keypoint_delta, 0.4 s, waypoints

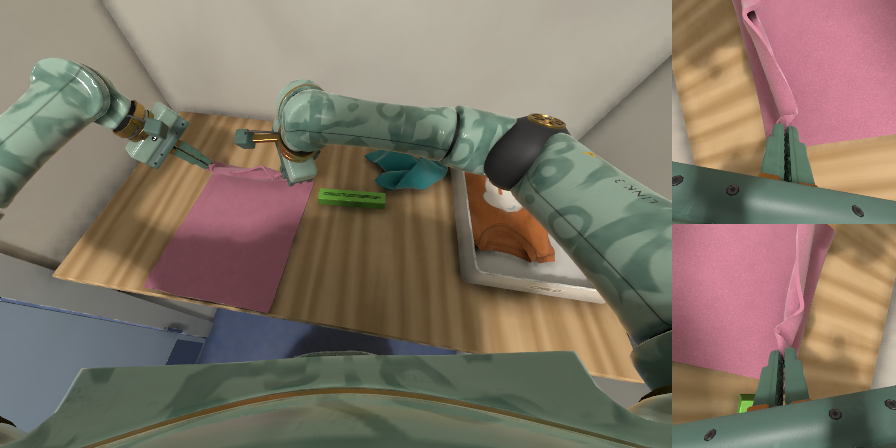R -110 398 366, -34 88 33, -31 -43 85, 5. L -302 398 395, 42 89 18, -58 42 -70, 3. Base. Camera 485, 0 87 50, 100 0 0

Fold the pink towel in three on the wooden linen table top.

R498506491498498503501502495 L498506492502498502497502496 B500500500
